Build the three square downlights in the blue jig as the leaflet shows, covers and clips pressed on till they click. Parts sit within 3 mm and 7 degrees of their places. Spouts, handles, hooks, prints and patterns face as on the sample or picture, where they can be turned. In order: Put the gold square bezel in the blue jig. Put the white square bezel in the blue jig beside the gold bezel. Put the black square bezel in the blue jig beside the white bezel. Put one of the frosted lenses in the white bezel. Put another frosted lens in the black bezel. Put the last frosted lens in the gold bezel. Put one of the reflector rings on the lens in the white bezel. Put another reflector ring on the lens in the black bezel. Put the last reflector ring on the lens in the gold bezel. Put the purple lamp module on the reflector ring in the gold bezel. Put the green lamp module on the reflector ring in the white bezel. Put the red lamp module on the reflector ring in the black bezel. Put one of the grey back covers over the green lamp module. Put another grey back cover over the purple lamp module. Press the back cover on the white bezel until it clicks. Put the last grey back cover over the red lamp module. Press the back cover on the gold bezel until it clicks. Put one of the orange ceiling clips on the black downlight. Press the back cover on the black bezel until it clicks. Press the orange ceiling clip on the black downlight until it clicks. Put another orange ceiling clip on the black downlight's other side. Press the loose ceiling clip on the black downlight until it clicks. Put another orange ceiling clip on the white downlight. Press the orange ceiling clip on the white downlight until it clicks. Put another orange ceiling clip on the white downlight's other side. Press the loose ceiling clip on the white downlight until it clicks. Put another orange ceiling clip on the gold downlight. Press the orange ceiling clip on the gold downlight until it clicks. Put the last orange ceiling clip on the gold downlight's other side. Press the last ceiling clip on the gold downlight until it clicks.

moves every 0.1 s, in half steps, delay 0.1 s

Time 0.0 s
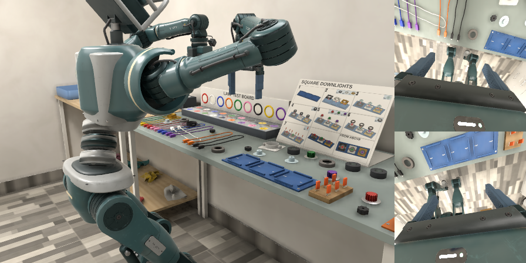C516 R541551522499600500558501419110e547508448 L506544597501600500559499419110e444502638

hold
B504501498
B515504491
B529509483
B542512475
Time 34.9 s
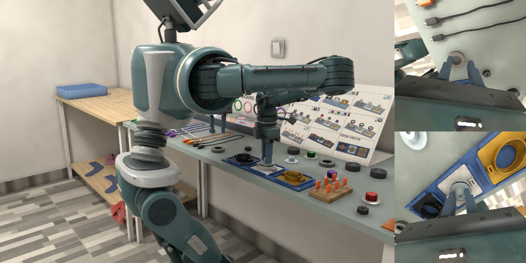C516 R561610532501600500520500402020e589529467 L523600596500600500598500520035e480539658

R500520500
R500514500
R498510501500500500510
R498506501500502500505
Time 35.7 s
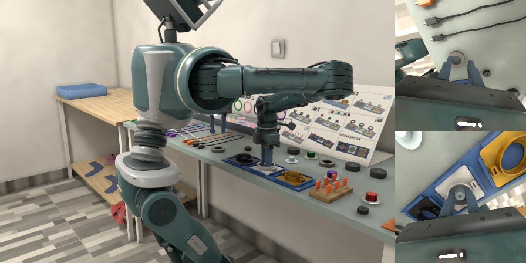C516 R561615532501600500520500402025e590532468 L523600596500600500598500520035e480539658

R501466502500500500509 L477496547
R512458511 L463494572
R530460524498500501500 L454494586
R557474544 L451494594
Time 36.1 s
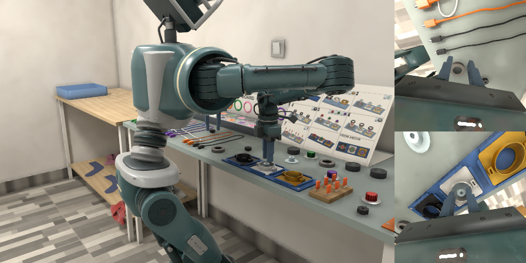C516 R563608533501600500520500402025e589529467 L517599608500600500598500520035e467537660

R576488559 L451494594
R586500567501500502500e504498546 L451496594
R584510565 L451498594
R569518552 L451498594
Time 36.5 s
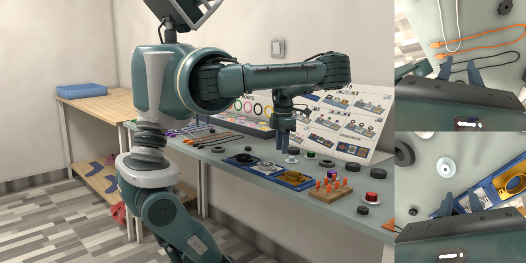C516 R580606546500600500520500402034e590527474 L506598628500600500598500520035e439534656

R549524538 L451500594
R525518521 L451502594
R509512508 L451502594
L451504594
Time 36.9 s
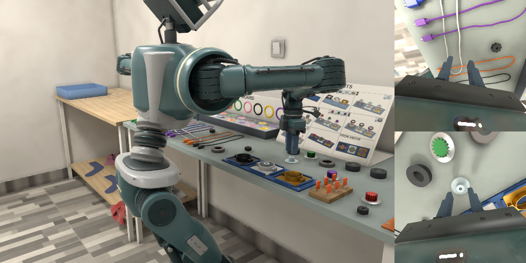C516 R588610553500600500520500402034e590530482 L495598649500600500598500520035e422532648

L451506594
L451506594
L451506594e489502493
L451508594e495506497
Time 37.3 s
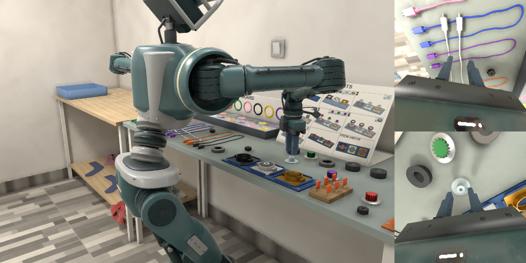C516 R589610553500600500520500402034e590531482 L485599669501600500598499520035e416530643

L452510593e501504502
L452512593500500503500
L451512594
L451514594
